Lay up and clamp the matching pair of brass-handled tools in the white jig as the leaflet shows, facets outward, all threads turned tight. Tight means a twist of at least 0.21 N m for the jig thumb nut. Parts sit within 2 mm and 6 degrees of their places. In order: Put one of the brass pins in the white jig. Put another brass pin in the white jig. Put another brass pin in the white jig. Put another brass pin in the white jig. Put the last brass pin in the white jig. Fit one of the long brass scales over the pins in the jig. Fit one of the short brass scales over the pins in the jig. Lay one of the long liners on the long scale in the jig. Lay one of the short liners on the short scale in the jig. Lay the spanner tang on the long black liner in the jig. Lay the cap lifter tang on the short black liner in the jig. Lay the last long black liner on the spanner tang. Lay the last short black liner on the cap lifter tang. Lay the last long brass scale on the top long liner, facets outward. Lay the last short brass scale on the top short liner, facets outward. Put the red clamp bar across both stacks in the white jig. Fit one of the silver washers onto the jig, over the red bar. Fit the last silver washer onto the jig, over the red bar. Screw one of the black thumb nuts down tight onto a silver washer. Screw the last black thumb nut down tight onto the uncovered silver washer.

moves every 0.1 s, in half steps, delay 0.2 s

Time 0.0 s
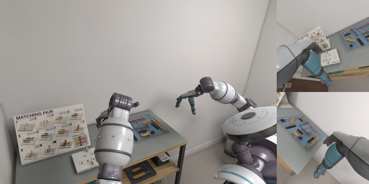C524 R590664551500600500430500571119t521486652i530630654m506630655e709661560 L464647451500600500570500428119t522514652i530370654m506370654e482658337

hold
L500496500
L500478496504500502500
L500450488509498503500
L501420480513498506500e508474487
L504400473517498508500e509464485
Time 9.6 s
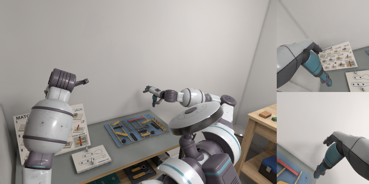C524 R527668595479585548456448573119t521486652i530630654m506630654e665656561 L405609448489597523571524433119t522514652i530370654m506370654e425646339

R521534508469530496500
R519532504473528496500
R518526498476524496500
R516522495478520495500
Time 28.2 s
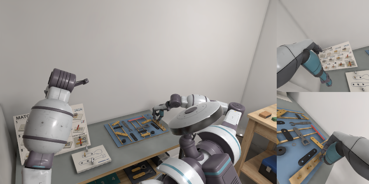C524 R543708585492599506420490559000t522544653i524571655m509555593e683666551 L405609448489597523571524433119t522514652i530370654m506370654e425646339

Rt499500500i500499500
Rt500505498i500494497m500500498
Rt501511496i501489495m500499496
Rt502514495i502487495
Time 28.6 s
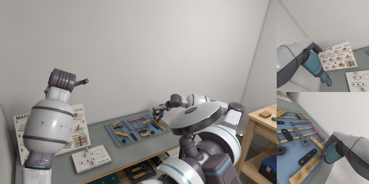C524 R543708585492599506420490559000t521545653i525568655m509555593e683666551 L405609448489597523571524433119t522514652i530370654m506370654e425646339

R500492500m500500496
R500478500t502512496m500500496
R494458494m500500496
R483440485500502500500m500500496
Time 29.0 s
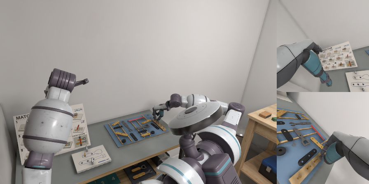C524 R543706585492599506420490559000t521547652i525568655m509554587e683666551 L405609448489597523571524433119t522514652i530370654m506370654e425646339

R462440467500506500500e459482529
R438456447500512500500m500500496e436478541
R421474432500514500500
R414490425499516498500m500500497
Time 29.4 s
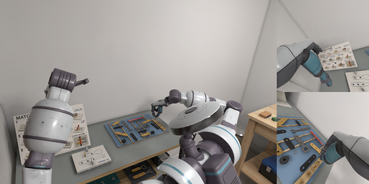C524 R535695579492599506422490562000t521547652i525567655m509554583e675663556 L405609448489597523571524433119t522514652i530370654m506370654e425646339

R414498425500516500500m500501498
R414500425500516500500e385482547
R414498425500516500500e375476542
R413498423502516499500e367476537
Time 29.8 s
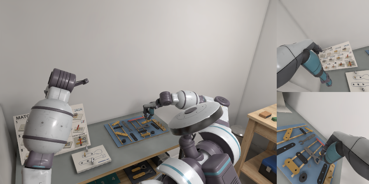C524 R518694563493600507430490571000t521547652i525567655m509555580e653660567 L405609448489597523571524433119t522514652i530370654m506370654e425646339

R413502423502514499500e359480528
R414500425500514500500e358482519
R415502423500516500500e356482512
R414498425500516500500e351478500
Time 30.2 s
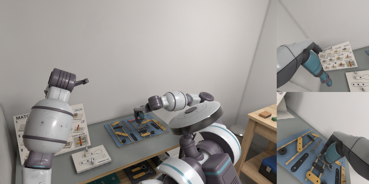C524 R500694547494600508438490578000t521547652i525567655m509555580e624656573 L405609448489597523571524433119t522514652i530370654m506370654e425646339

R414498425500516500500e351480490
R414500425500516500500e356484483
R414500425500514500500e359480472
R415502423500514500500e367446459
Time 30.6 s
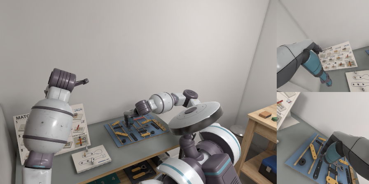C524 R482694531495600508448490585000t521547652i525567655m509555580e592652571 L405609448489597523571524433119t522514652i530370654m506370654e425646339

R415500423500516500500e377414445
R415496423500516500500e381408433
R415496423501516502500e387430430
R415498426501516502500e387458427
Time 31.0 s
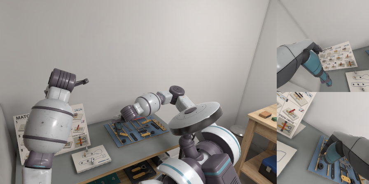C524 R464694515497600509459491591000t521547652i525567655m509555580e565637560 L405609448489597523571524433119t522514652i530370654m506370654e425646339

R415502426500514500500e393456419
R415500426500514500500e400460414
R417502425501514502500e404484417
R417510425501514502500e404508417
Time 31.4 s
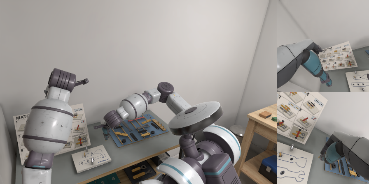C524 R446694499498600509469490595000t521547652i525567655m509555580e542628543 L405609448489597523571524433119t522514652i530370654m506370654e425646339

R429526436e419520429
R449546454500504500500e443528451
R472548475
R490534492
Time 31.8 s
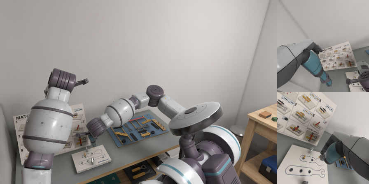C524 R431699486499599510476490597000t521547652i525567655m509555580e525631528 L405609448489597523571524433119t522514652i530370654m506370654e425646339

R500518500
hold
hold
hold
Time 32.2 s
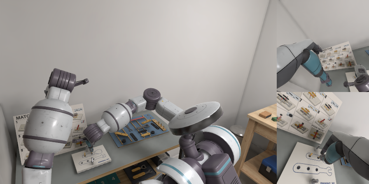C524 R430704485498600510476490597000t521547652i525567655m509555580e523634527 L405609448489597523571524433119t522514652i530370654m506370654e425646339

hold
R499502503
R499506503
hold
